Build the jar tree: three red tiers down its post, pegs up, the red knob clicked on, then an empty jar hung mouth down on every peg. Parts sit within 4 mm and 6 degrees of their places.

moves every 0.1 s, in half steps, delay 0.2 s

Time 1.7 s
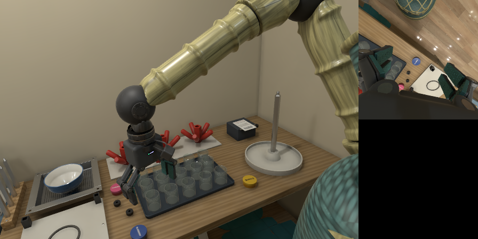C525 R470602372500600500426500432112e574499411

hold
R500498500
R500492500e500492500
R500484500e500484500
R499478498e500478500
R499472498e498472501
R500466500e498464501
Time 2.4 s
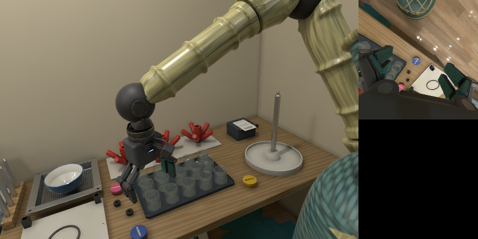C525 R470601373500600500426500432112e575497411

R500460500e500460500
R500454500e502458499
R500446500e505456496
R500452500e503458497
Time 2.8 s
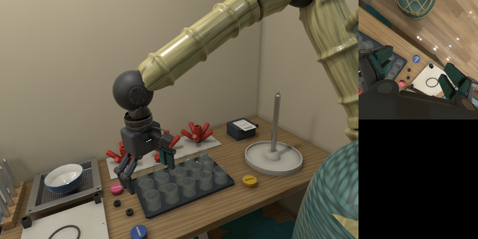C525 R470593372500600500426500432112e575490412

R499462498e500462500
R500464500e498462501
R500462500e500460500
R502460499e500460500
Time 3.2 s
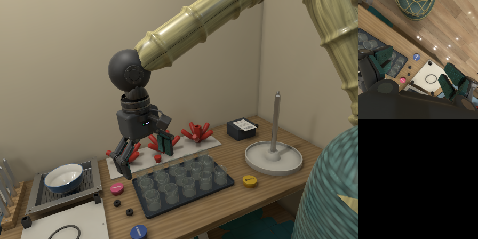C525 R470582372500600500426500432112e575481411

R502462499e498460501
R500460500e498460501
R498458501e500460500
R499458498e500460500
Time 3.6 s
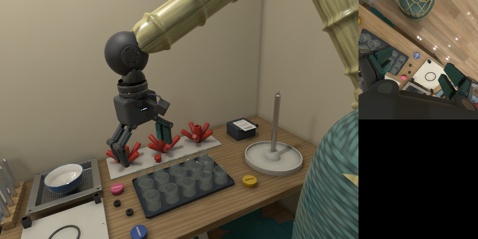C525 R470574372500600500426500432112e575472411

R499462498e500460500
R500462500e498460501
R500460500e500460500
R500458500e500460500
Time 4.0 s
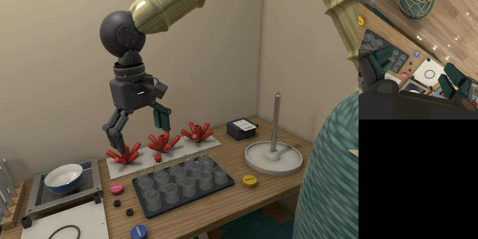C525 R470565372500600500426500432112e575463411

R500460500e500460500
R500458500e500460500
R500460500e500460500
R500462500e500460500
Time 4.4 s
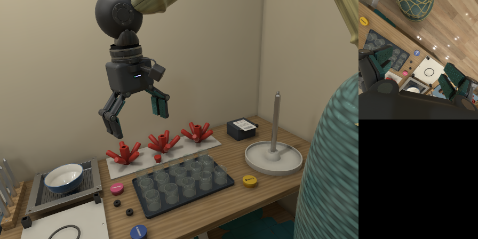C525 R470556372500600500426500432112e575454411

R500462500e498460501
R499460498e500460500
R499460498e500460500
R500460500e500460500
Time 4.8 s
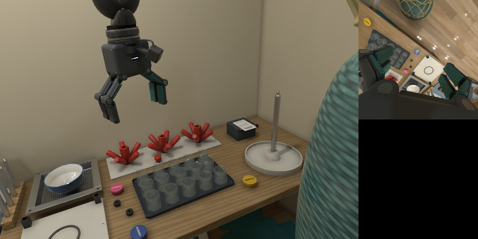C525 R470547373500600500426500432112e575445411

R500460500e500460500
R500458500e500460500
R500460500e500460500
R502458499e500460500
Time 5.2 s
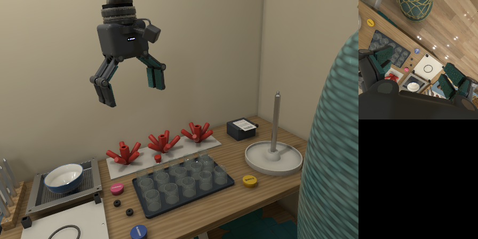C525 R470538372500600500426500432112e575436411

R501462498e500460500
R499460498e499460498
R500462500e500460500
R500460500e500460500
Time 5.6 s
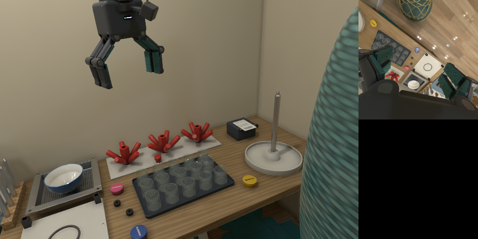C525 R470529372500600500426500432112e575427411

R500460500e498460501
R500462500e498460501
R500468500e496462501
R500476500e496468501
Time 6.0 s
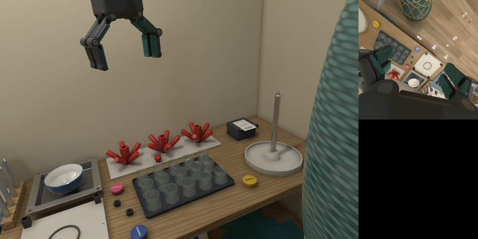C525 R470520372500600500426500432112e575418411

R499482498e498478501
R499488498e500488500
hold
hold
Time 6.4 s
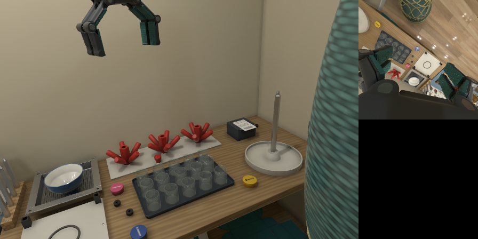C525 R470515372500600500426500432112e574411411

R500500500500500500460
R501510502501496498460
R501526504503492497460
R504552515506486492460
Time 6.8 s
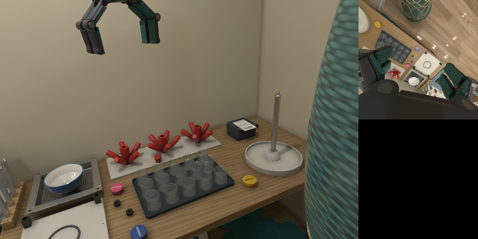C525 R470514372500600500426500432112e574411411

R511570530509478487484e465524516
R518576549510474485500e466528526
R524574564510472485500e471528529
R527570574510470485500e475528530
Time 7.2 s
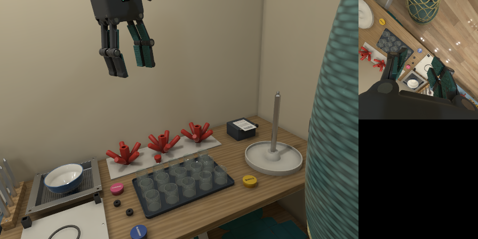C525 R472525376506600505435507425060e569414413

R528564577512468484500e479526529
R528558579512470482500e483526528
R527554582512470482500e485524527
R528552586512470482500e487524527
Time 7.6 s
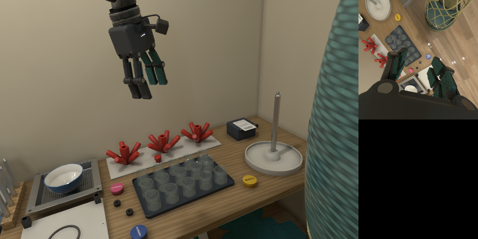C525 R477541392515598515455520413060e563420420

R529550588512470482500e488524524
R529548589510470483500e490524524
R527546588510470483500e490522524
R527544590512470482500e487522522
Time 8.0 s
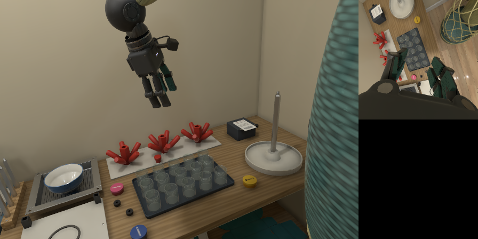C525 R483553411524593527480532407060e560426427

R525544591511470480500e487524520
R525542591511470480500e489524520
R525544589510470483500
R523542589510468483500
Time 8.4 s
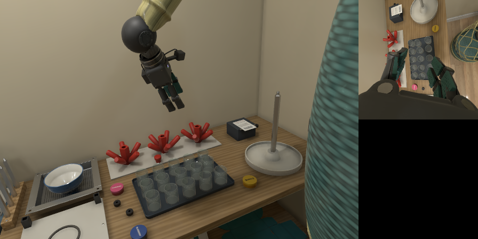C525 R489562428529588538503539408060e558432432

R523542589509468481500e488524518
R523542589509470481500e489528522
R523542591509470481500e489526520
R520542588507470481500e489526520
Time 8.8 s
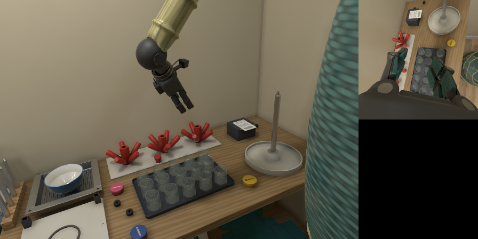C525 R495573450531580552533542416060e555437437

R520542586507468481500e489528520
R520544586507468481500e489530520
R518542586507468481500e488530518
R517544584508470483500e489532520
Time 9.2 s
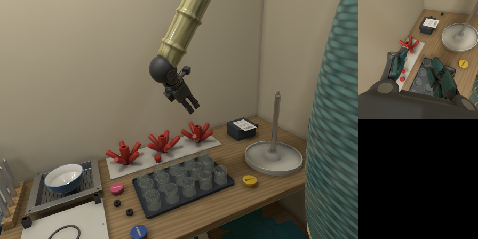C525 R500583470529572563558539428060e553444442

R517546584508468483500e489534522
R517548583505468482500e489536522
R514548581505468482500e489538522
R514550579505468482500e492542523
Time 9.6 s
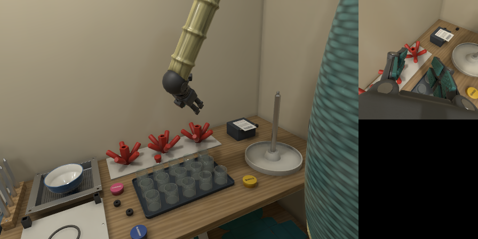C525 R504594489523565572578532447060e550452447

R513552577503468482500e492544525
R512554573503468482500e492546525
R510558572503468482500e493550527
R509562568503468482500e493556527
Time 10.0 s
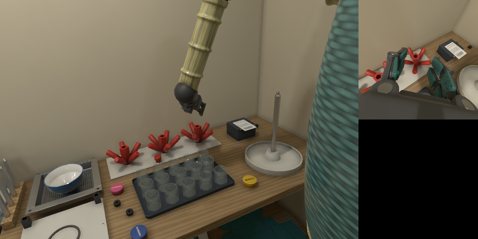C525 R507605507514560579592521468060e548461452

R506564567502468485500
R503568557501468487500
R500564546501472487500
R500550531501480489500
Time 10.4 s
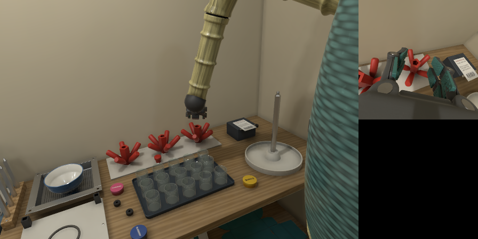C525 R509619522502558582599508492060e546473458

R497530518501486496500
R498512507
R500502500
R500498500500500500500
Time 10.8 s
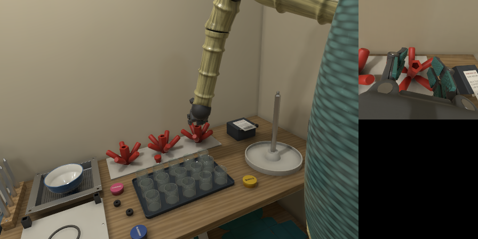C525 R509631530494557582600500508060e545483461

hold
hold
hold
hold
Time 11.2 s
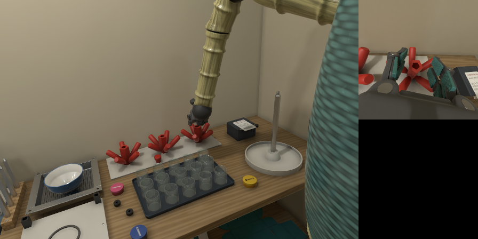C525 R509631530493557582600500509060e545484462

hold
R501510502e504512507
R502524506e503524512
R503542512e497542513
R501554518e496552514
R499554519e495554512
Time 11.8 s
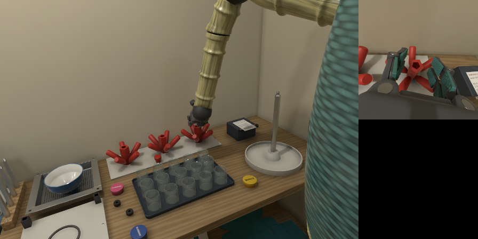C525 R509634531493557582600500509060e546486463

R498542515e496546509
R500528508e500528506
R499516504e499520504
R499508502
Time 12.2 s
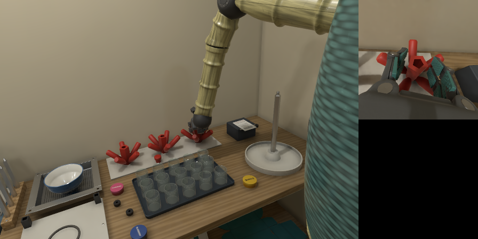C525 R509645535493557582600500509060e545497465

hold
hold
R500502500500502500490
R500502500500502500490
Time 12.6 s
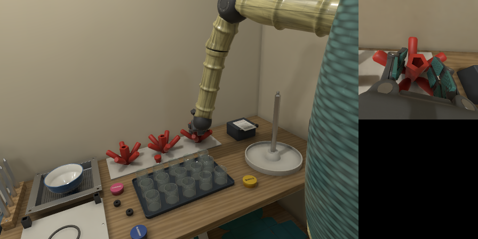C525 R509647536493557582600500509060e545500466

R500500500500500500471
hold
hold
hold
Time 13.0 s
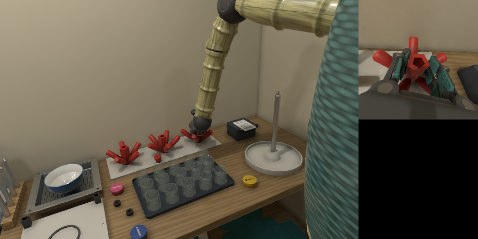C525 R509647536493557582600500508042e545500466

hold
hold
hold
R499498498
hold
R499496498
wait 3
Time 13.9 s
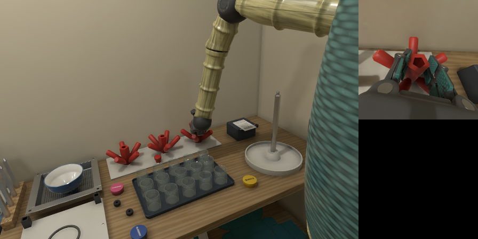C525 R509647536493557582600500508042e545500466

R499488498
R499472498
R503448497500506500500
R512428492500514500500e504436484
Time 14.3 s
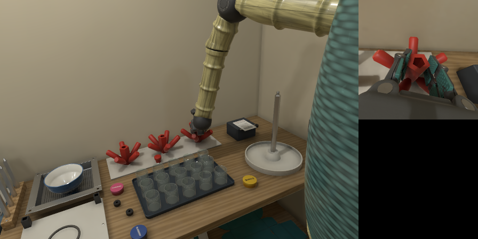C525 R509646535493557582600500508042e545499466

R527416484500524500500e507426481
R541414476500530500500e511420478
R552414471500530500500e514420477
R557420467500530500500e521422478
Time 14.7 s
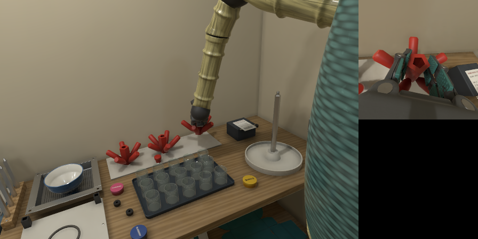C525 R512632534501558582600501498042e546486463

R561422464500530500500e523426479
R562424462500528500500e528428480
R562426462500528500500e530432479
R564428461499528498500e533434478
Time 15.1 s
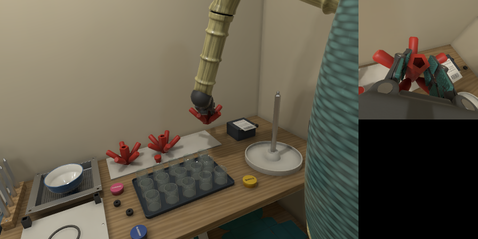C525 R524614527518558580597502477042e550468458

R566430461499528498500e535436478
R567432458500528500500e537438477
R569432458500530500500e542438478
R569432458499530498500e544440477
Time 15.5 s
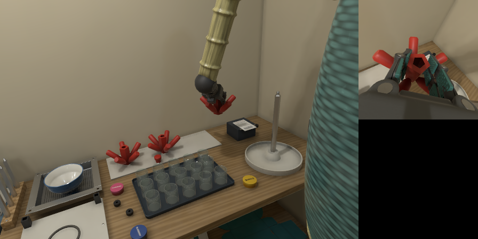C525 R538598518533558574591501458042e558453453

R569434458499528498500e545444477
R569436456499530498500e547446476
R570438453499530498500e549450476
R572438453499532498500e552450477
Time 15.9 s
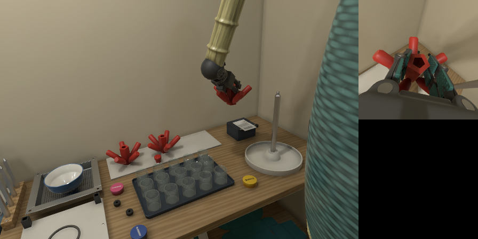C525 R553584509548559566580501440042e568440448

R574440452499532498500e554454477
R574442452499534498500e553456475
R574446452499536498500e552462477
R571450451499536498500e552466479
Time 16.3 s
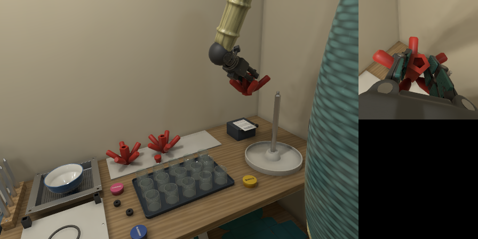C525 R569570499561559553565501424042e580428443

R568460454499536498500e545474483
R563468458499538498500e539482489
R549482466499536498500e525492499
R536496473499530496500e513504509
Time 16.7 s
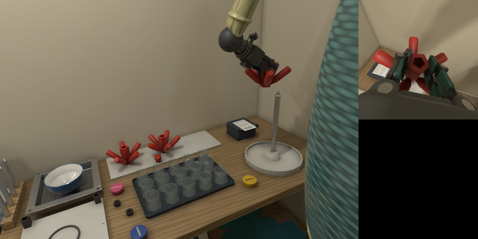C525 R585560489573559535543500410042e591421438

R519506484501522496500
R507510494501514498500
R501504498500506500500
R501500498
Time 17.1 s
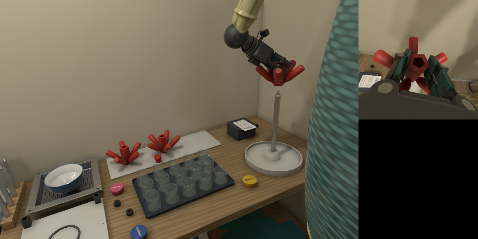C525 R593559483580557518522500402042e595420439

hold
hold
hold
hold
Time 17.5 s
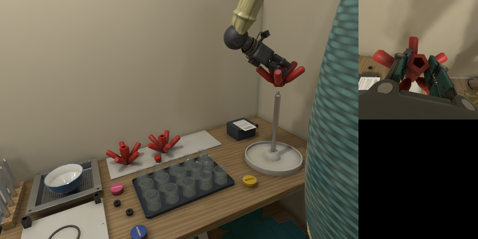C525 R593559483580557516519500402042e595421440

hold
R499508498
R499518498501498502500
R499524498
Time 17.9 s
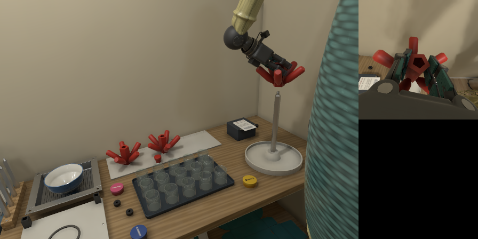C525 R593559483580557516519500402042e595421440

R499524498
R499524498e494516516
R499526498e495516518
R500526500
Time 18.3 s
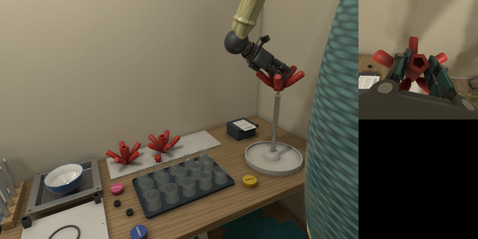C525 R593564482580558517520500402042e592423442

R500526500
R499526498
R499528498
R499538498
